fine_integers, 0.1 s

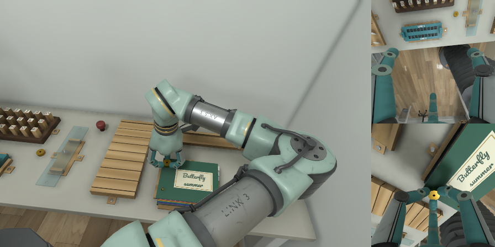R 360 -406 67, 1 0 -100, -94 34 -1, 18, tips 0 -16 146, 15 9 146, -15 9 145. L 484 165 328, 0 0 -100, 0 -100 0, 142, tips 0 82 147, 71 -41 147, -71 -41 147. Base. Camera 13 -316 595, 65 -26 -71, -32 -94 5
36010,-40612,6679,-17996,25707,-65,1815,0,-1588,14590,1540,919,14558,-1498,887,14536,48378,16474,32771,-31402,-14,31,14210,0,8201,14657,7109,-4105,14653,-7109,-4104,14653,0,0,0

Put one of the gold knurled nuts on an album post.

35866,-40493,6528,-17993,25701,-56,327,100,-575,14106,-56,-81,13560,-98,387,13836,48348,16496,32788,-31413,-22,16,14210,0,8202,14656,7109,-4105,14653,-7109,-4104,14653,-22,6,-1
